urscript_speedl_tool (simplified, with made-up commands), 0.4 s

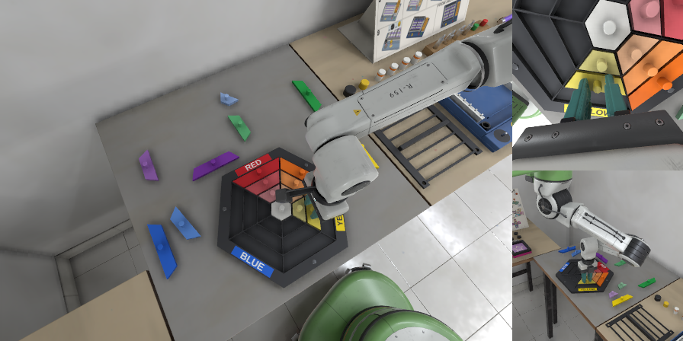R 136 575 161, 0 100 0, -34 0 94, 25. Base. Head -45 66. Camera 607, 0 91 41, 100 0 0

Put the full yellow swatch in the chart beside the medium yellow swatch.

speedl(in_tool([-0.050, 0.029, -0.068, 0.00, 0.00, -0.03]), a=5)
rq_move(153)
set_base([0.000, 0.000, 0.000])
set_head([0.00, 0.00])
